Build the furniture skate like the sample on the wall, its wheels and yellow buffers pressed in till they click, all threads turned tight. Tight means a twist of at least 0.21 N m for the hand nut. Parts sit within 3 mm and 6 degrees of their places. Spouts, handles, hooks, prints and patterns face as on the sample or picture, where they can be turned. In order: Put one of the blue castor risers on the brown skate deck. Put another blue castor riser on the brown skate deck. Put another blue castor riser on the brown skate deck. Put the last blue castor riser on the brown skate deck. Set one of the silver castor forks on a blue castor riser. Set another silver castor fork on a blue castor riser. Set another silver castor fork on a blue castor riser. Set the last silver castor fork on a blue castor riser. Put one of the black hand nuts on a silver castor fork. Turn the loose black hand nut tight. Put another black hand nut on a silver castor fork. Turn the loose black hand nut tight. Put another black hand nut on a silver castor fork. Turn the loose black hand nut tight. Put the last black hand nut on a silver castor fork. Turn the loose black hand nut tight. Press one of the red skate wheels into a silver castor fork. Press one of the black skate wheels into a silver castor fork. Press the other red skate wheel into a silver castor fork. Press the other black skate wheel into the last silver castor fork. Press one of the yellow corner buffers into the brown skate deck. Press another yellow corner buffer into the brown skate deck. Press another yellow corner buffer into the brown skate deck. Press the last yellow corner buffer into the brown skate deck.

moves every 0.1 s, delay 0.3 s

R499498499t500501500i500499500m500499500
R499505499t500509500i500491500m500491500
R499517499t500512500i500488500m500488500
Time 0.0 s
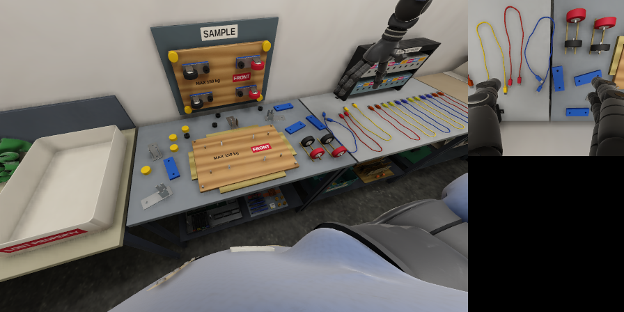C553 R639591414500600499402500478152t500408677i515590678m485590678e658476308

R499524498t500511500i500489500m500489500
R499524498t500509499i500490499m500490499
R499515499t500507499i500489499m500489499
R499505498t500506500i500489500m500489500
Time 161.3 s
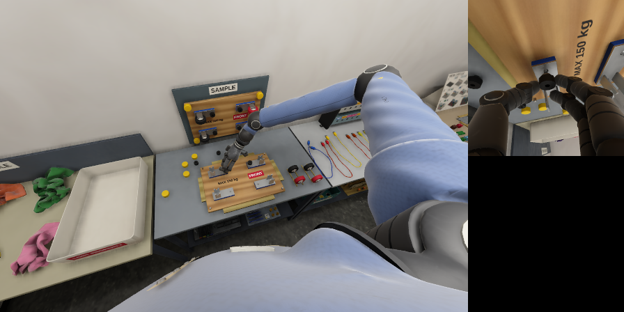C553 R485698380450585482504482402020t500478677i515523679m485518677e617565371

R499503500
Ri500496499
Rt500504499i500493498m500498499
R499499499t500506498i500491497m500495499
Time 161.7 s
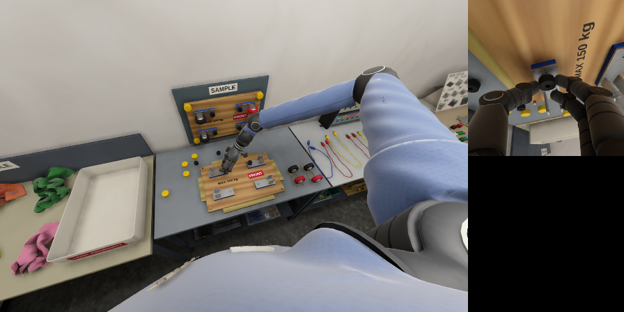C553 R485700380450585482504482402020t500478676i515523679m485519677e616567372

Ri500492498
Rt500502499i500497499m500499500
R499500499t500498500i500501500m500504501
Rt500497500i500502500m500506501
R499499499501501499500t500495500i500503500m500507501
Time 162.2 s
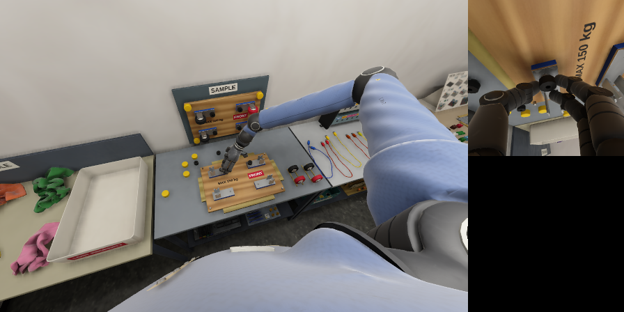C553 R485700380451585482504482402017t500480676i515523678m485516677e616567372

R499496498503501493500t500495500i500504500m500507500
R498494497505500487500t500495500i500504500m500506500e473481514
R497494497506500483500i500501500
R497496497506500482500m500503501
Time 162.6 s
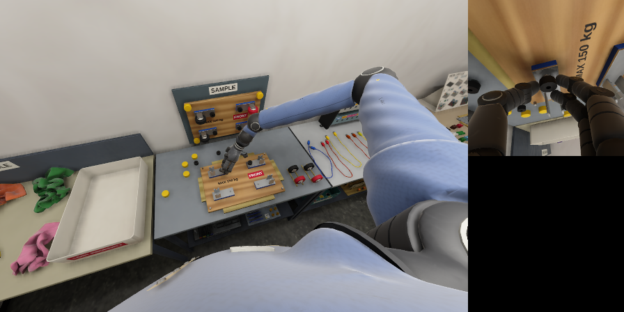C553 R485701380451585483503482402023t500477676i515526678m485520678e616567372

R498498498506500482500i500498500
R499499498506500481500
R499500497506500481500e440485515
R498500497506499482500
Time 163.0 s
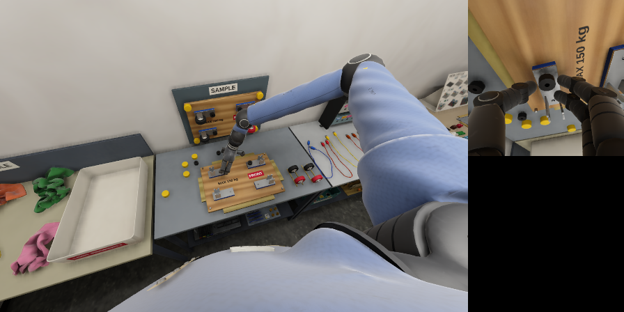C553 R485700380470595490500489401032t500472676i515528679m485526678e602559378

R498499498505495488500
R499499498502489494500
R500497499501477498500
R499497498500466499500e495496501
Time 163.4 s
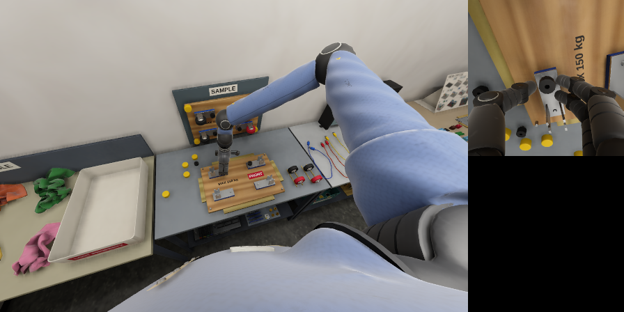C553 R485702380495600498499498400032t500472676i515527678m485527678e579554384

R499497498500460499500e501501501
R499497498500458499500
R498496499500455500500
R498497498500452500500
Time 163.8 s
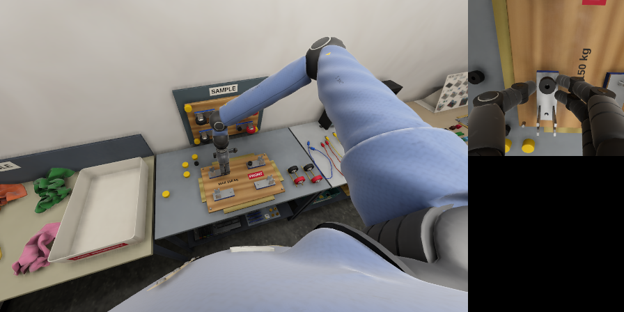C553 R485700379500600500531500405032t500472676i515527678m485527678e573551385

R498497498500451500500e486483500
R499498498500451499500
R499499498500450499500
R499499498500450500500e486484501
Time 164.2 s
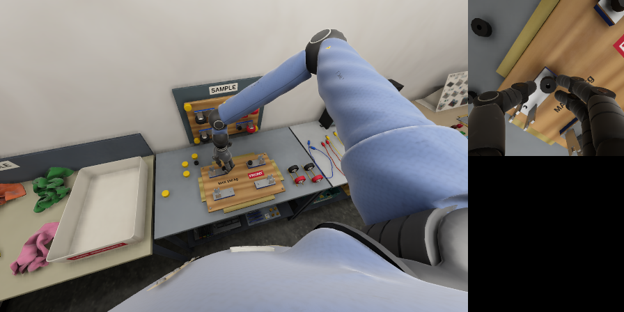C553 R485698379500600500584500446032t500472676i515527678m485527678e571546385

R500501497500451500500
R499500498500451500500
R500502498500450499500
R500500499500450499500t500499501e482483498
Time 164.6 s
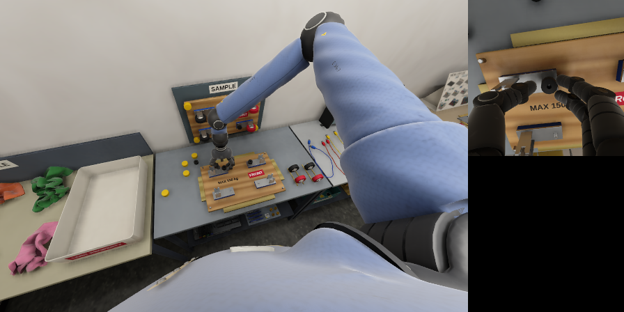C553 R485698378500600500598500518032t500472676i515527678m485527678e564537385

R500500498500450499500
R500500498500451500500
R500499499500464500500
R500499499500483500500
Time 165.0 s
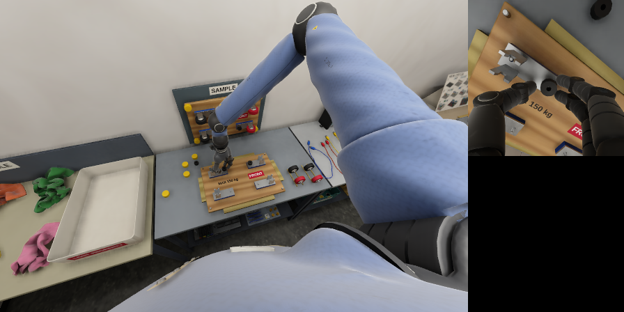C553 R485700378500600500560500580032t500472676i515527678m485527678e556531385

hold
hold
Rt500502500i500498500m500498500
R499499499500501500500t500506500i500494500m500494500
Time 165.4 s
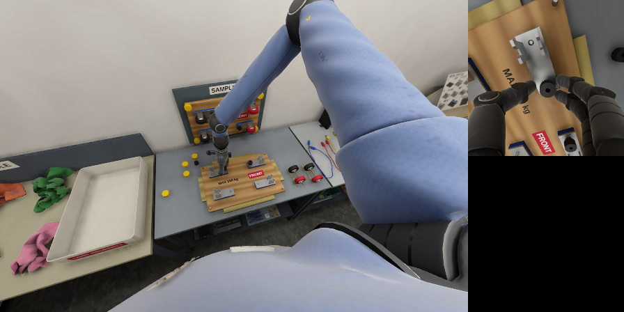C553 R486700378500600500512500599033t500471677i515527678m485527678e551526384

R499499499500503500500e509511502
R500499499500507500500t500506500i500494500m500494500e517517503
R500500498500513500500t500506500i500494500m500500499e524523504
R499499499500524500500t500506500i500494500
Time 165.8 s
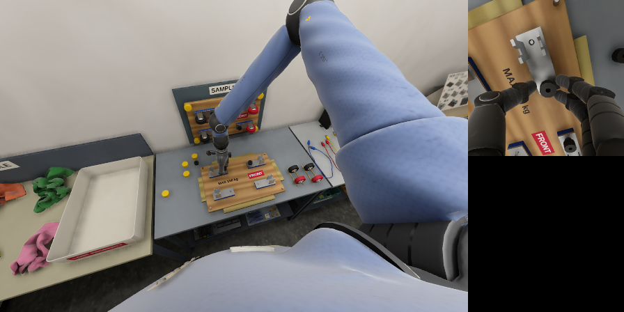C553 R486700378500600500512500599030t500473677i515525679m485525678e551526384

R499499498500535500500t500501500i500498500m500496499
R498499499500544500500t500506497i500495497m500490497
R499499499500549500500t500512494i500490495m500485496
R499499499500551500500t500517492i500486494m500482494
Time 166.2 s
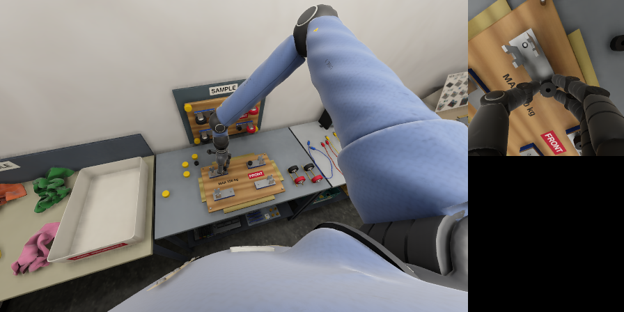C553 R486701378500600500533500594020t500479677i515519679m485525679e559535385

R499499498501551500500m500484495e514519500
R499498498501551500500t500515494
R499498497500551500500
R499499498500551501500e514519499
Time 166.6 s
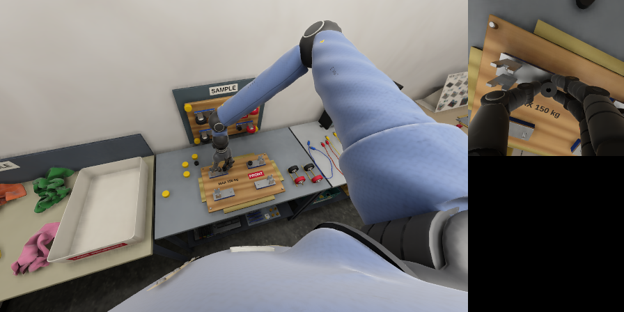C553 R485701379500600500586500551016t500481676i515518678m485522678e567543385

R499498497500551501500
R499498497500550501500
R499498497500549500500
R498498496500549500500e510517498
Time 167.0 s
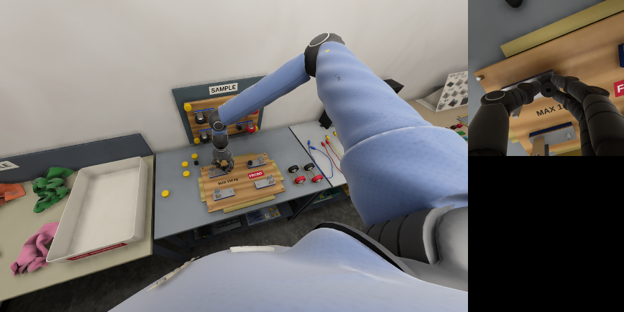C553 R485700379500600500597500476016t500481676i515518678m485522678e572550385

R498498496500549501500e508514498
R498498497500548501500
R497498497500548500500
R497498497500549500500
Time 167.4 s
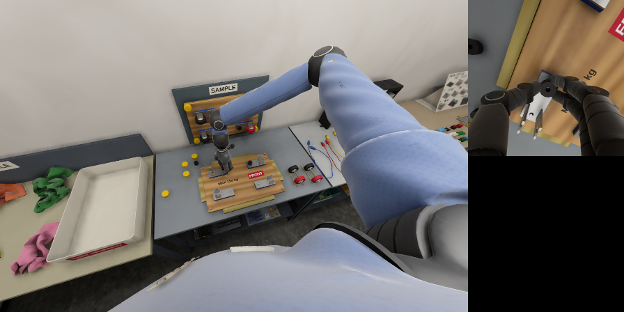C553 R486701379501600500555500417016t500481676i515517678m485521678e577558384

R497498497500549501500e507515497
R497498497501548501500
R497498497501548500500t500517493i500490496m500488496
R496498498500549501500
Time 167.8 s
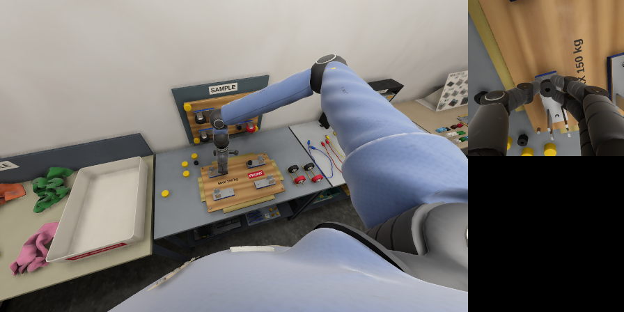C553 R486700379501600500486500401016t500480676i515517678m485520678e581564383

R496498498500549501500e507515496
R497498498500549501500e504511497
R496498498500548501500
R497498499500548501500
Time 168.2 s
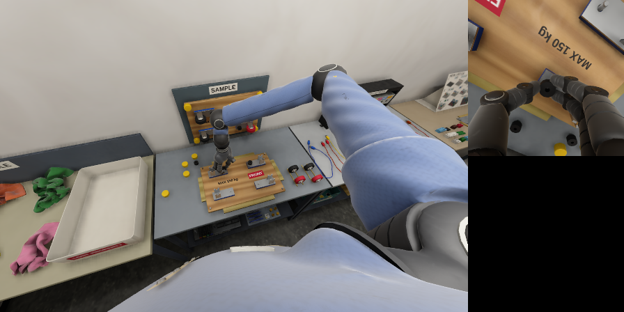C553 R487700379500600500423500436016t500480676i515516677m485520678e584570382

R497498499500549500500
R497498499501549500500e503512497
R497498499501549500500
R497498499501549501500
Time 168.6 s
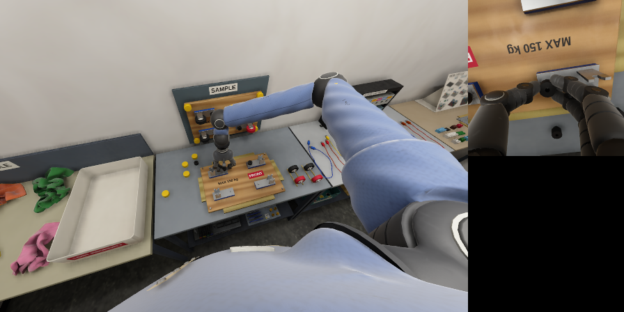C553 R487700379500600500400500503016t500480676i515516677m485520678e586576380

R498498499500548501500e504512496
R498498499500545501500
R498498499501528500500
R499498499501510500500
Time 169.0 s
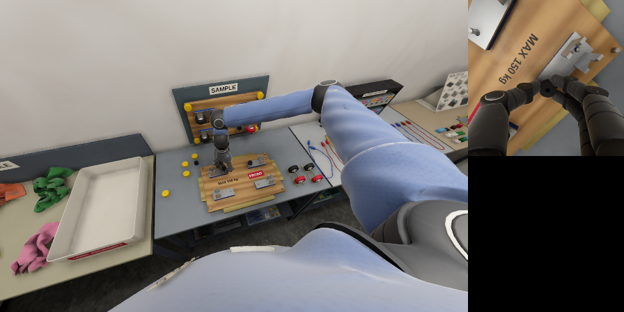C553 R486700378500600500428500570016t500480676i515516677m485521678e588582379

hold
hold
R499499499500500500500t500513495i500492497m500490497e499493502
R499500499t500504498i500497499m500497499e498490503
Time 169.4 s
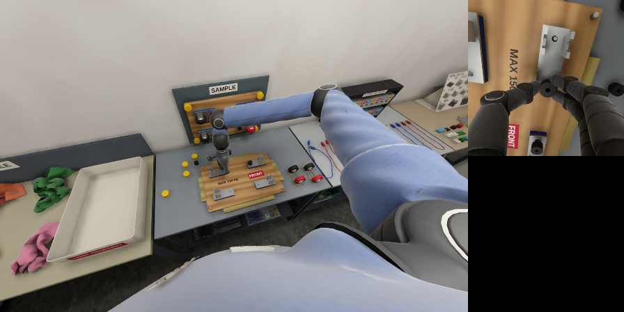C553 R486700378500600500464500593016t500480676i515517678m485521678e588585378

R499499500500499500500t500499500i500501500m500501500
R500498499500495500500t500498500i500502500m500502500
R500498499500484500500t500497500i500504500m500503500
R500497499500472500500t500496500i500504500m500504500
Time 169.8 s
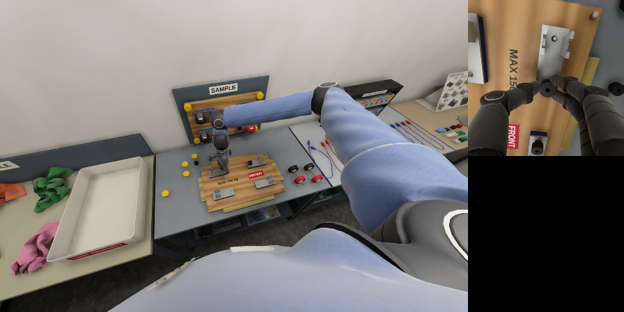C553 R486701378500600500465500594016t500480676i515517678m485521678e588582379

R500496500500461499500i500504500m500504500e498489503
R500497500500454499500i500504500m500502500e496486504
R499497499500452500500t500499500m500499500
R499497500500451500500i500502500m500499500e498486503
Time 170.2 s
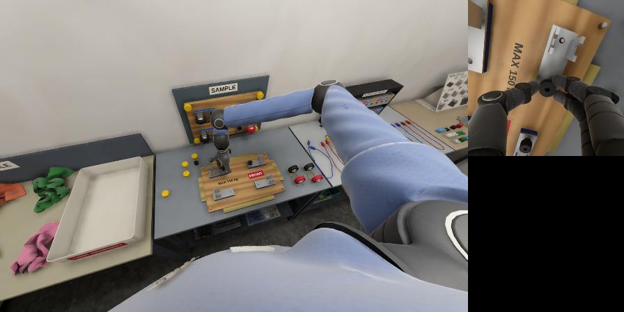C553 R486700378500600500444500583023t500476676i515520678m485524678e588581379

R500497500500451499500
R499497500500451499500
R499497499500452500500e496486503
R499497500500452500500
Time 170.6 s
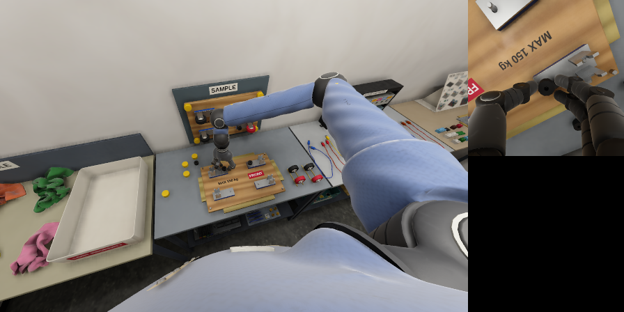C553 R486699379500600500403500526028t500474676i515524678m485525678e586574381

R499497500500451499500
R499498499500451499500
R499499499500451499500e494485503
R498499499500451500500
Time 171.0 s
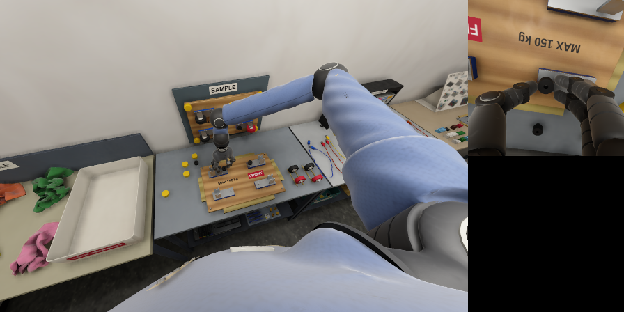C553 R486698379500600500411500454029t500474677i515525678m485525678e584567382

R498498500500451500500
R499498499500451499500e491487502
R498498499500451499500
R498499499500451500500e491483502
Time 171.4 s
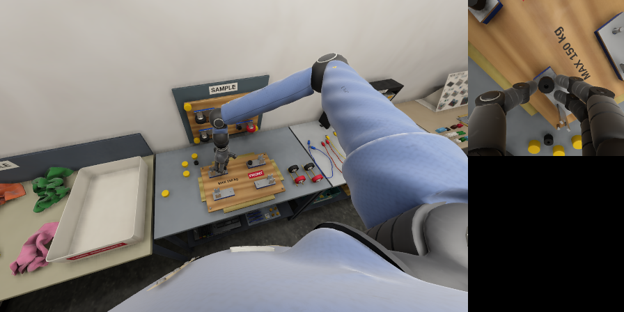C553 R486698379500600500465500406029t500474677i515525678m485525678e581561384

R499499498500452500500
R498498498500452500500
R498499498500451499500
R499498499500451499500e488484501
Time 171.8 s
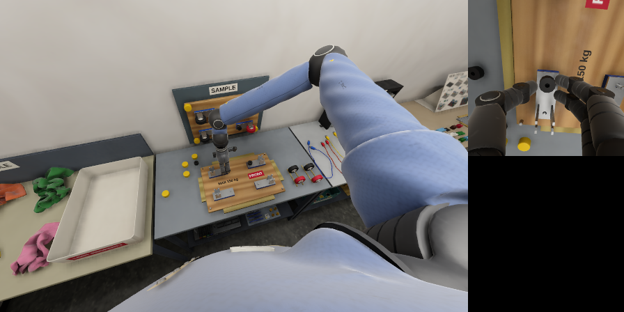C553 R485699379500600500538500407029t500474677i515525678m485525678e576555385

R499499498500451500500
R499500498500451500500e489485501
R499499499500451500500
R499501498500452499500
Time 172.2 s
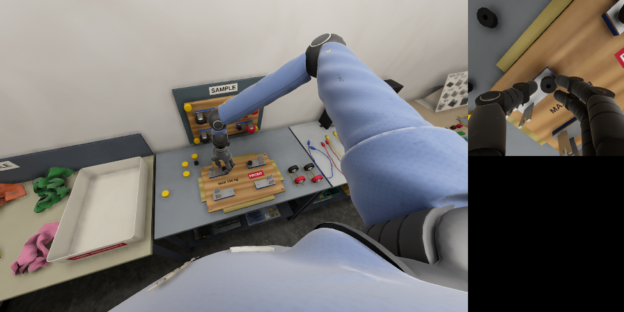C553 R485698379500600500590500457029t500474677i515525678m485525678e571547385

R500502497500452499500e486487500
R500499498500451500500
R500500498500451500500
R500500498500451500500e484484499
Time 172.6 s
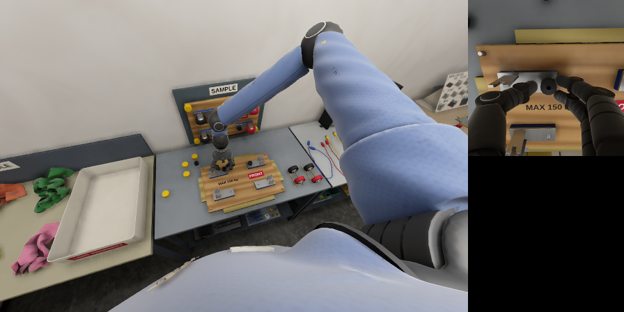C553 R485700379500600500596500529029t500474677i515525678m485525678e566542386

R500500499500450499500
R499500499500464499500
R499499499500485500500
hold
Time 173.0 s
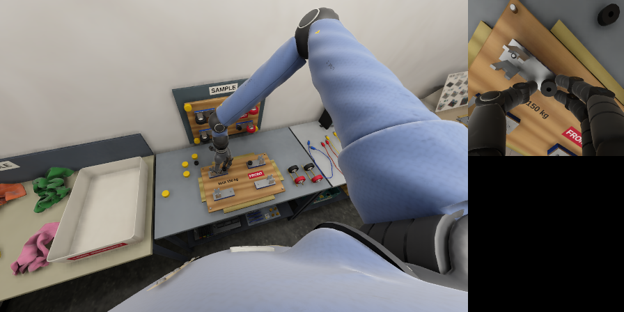C553 R485701378500600500551500586029t500474677i515525678m485525678e559534385

hold
R500499498500501500500t500502500i500499500m500497500e504506500
R499499498500503500500t500505500i500495500m500494500e509510501
R499499499500507500500e508511501
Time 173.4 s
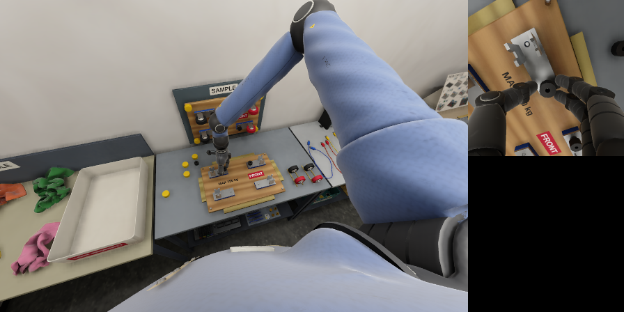C553 R486701378500600500521500598029t500474677i515525678m485525678e556531385

R499498499500513500500t500505500i500495500m500499499
R499499498500524500500t500505500i500495500
R498498499500535500500t500499500i500495500
R499499499500543500500t500501500i500499500m500497500
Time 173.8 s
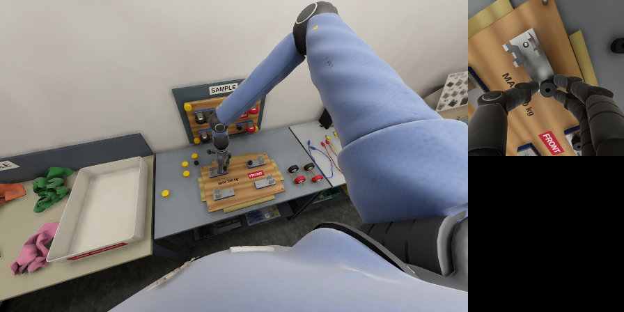C553 R486700378500600500526500597023t500478677i515522678m485524679e558532385

R499500500500547500500t500507497i500496498m500492498
R500500499500548500500t500514494i500491496m500487496e514519501
R500499499500549500500t500517493i500487495m500485495
R499499498501550500500
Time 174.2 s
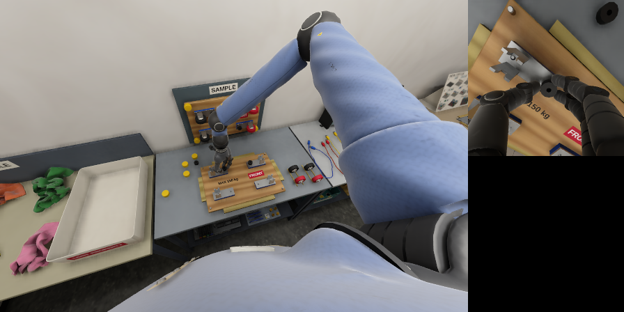C553 R485700378500600500568500573020t500479677i515519678m485525678e563538385

R500499498501549500500
R500499497500549501500e514517499
R499499497500549501500
R499499497500549500500
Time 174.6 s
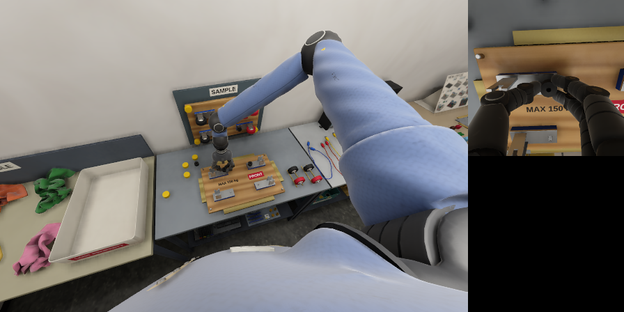C553 R485703379500600500600500508016t500481676i515518678m485522678e569549385

R499499496500549500500
R498499496500549500500e510518498
R498499496500549501500e509518497
R498499496500549501500e511518497
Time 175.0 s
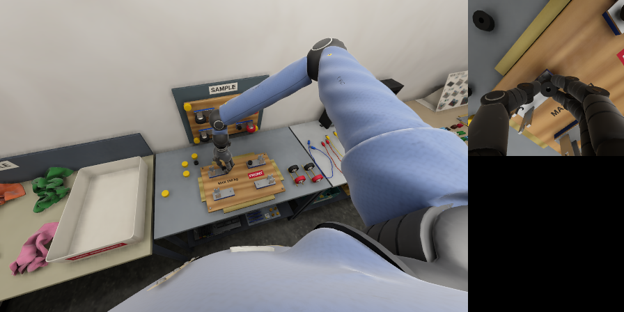C553 R485700380500600500579500439016t500481676i515518678m485522678e575553385

R498499496500549501500e510518497
R497499496500549501500e508518497
R497499497500549500500e506518497
R497499497500549500500
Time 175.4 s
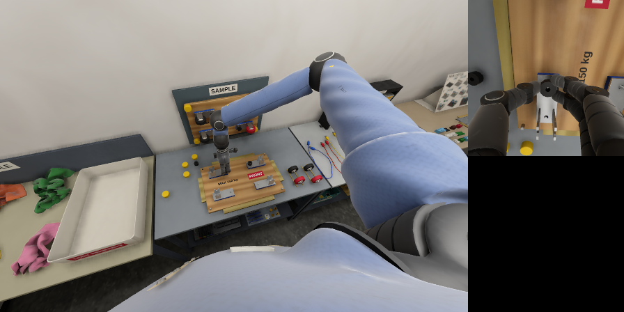C553 R486701380500600500517500401016t500480676i515517677m485521678e579562383

R496499497500549501500e507515497
R496499498500549501500e506513497
R496499498500550501500e507516496
R496499498501550501500e506516496
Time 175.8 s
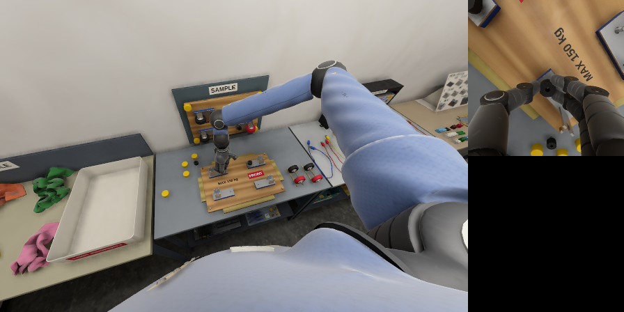C553 R486700379501600500446500416016t500480676i515516677m485520678e583568382

R496499498501549500500e506516496
R497499499500549500500e505516496
R497499499500549501500
R497499499501549501500e505513496
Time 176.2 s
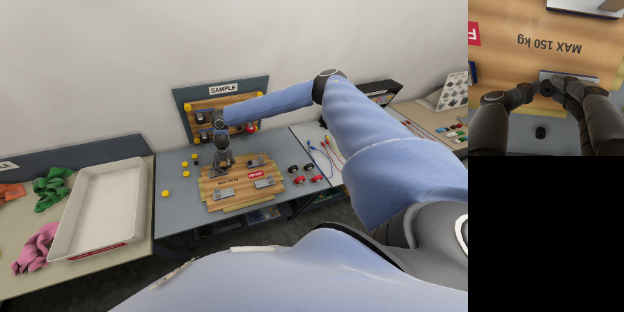C553 R486701379500600500403500475016t500480676i515516677m485520678e585574381

R497499499501549501500
R497499499501549500500
R498499499500549500500e503511497
R498499499500540501500t500518492i500490496
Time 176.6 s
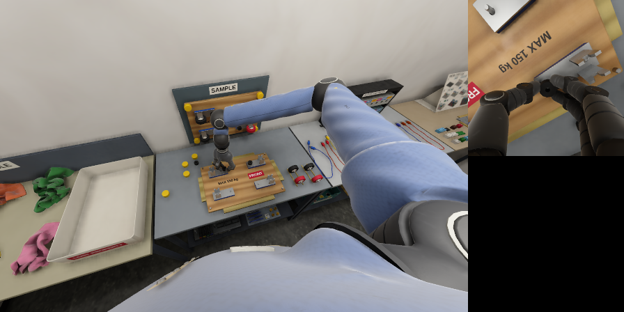C553 R486701378500600500412500547016t500480676i515516677m485520678e587580380

R499499499501521500500
hold
Rt500516494i500491497m500489497
R499499500t500517493i500490496m500488496
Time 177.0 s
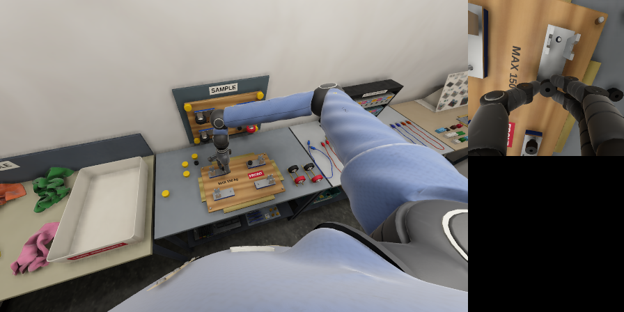C553 R486701378500600499462501592016t500480676i515516677m485521678e588584378

Rt500510497i500494498m500493498
R499500500500500500500t500501500i500499500m500499500e500493502
Rt500499500i500501500m500501500e499489503
R499500499500498500500t500498500i500503500m500503500e498489503
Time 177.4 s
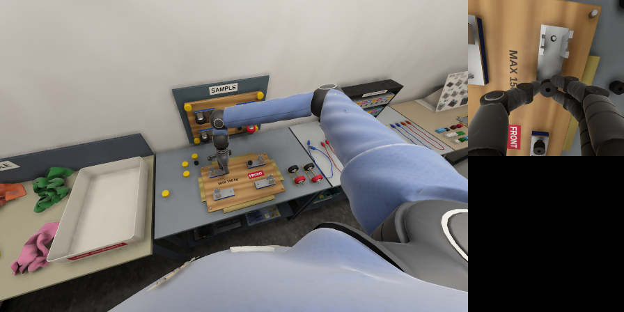C553 R486701378501600500467500594016t500480676i515517677m485521678e588585378

R499499499500490500500t500497500i500504500m500504500e499489503
R500497499500478500500i500504500
R500497499500467500500t500498499
R500497500500458500500i500503500m500499500e498487503
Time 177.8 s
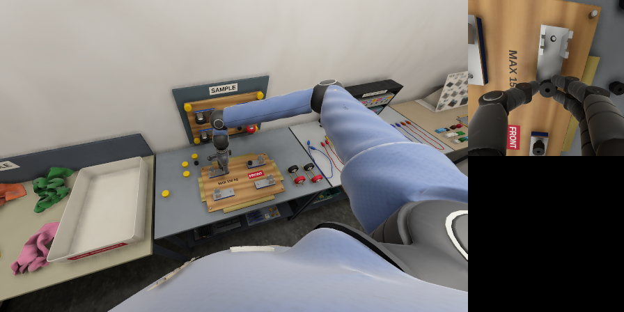C553 R486701378500600500465500594021t500477677i515519678m485523678e587581379

R500497500500453499500t500498500i500503500m500499500
R499496500500451499500
R500496500500451500500e498487502
R500497500500451500500e496484503
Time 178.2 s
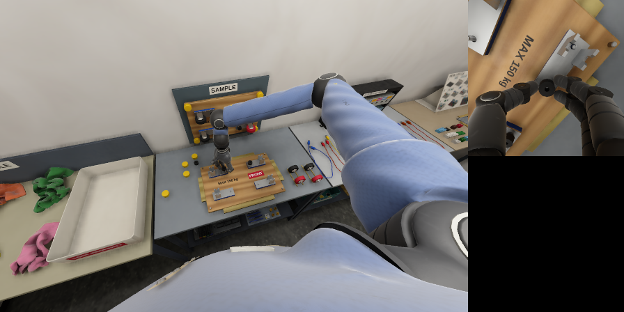C553 R486700379500600500422500562026t500475676i515523678m485525678e586576381

R499497500500451500500
R499497499500451499500
R499497500500451499500
R499498500500454499500
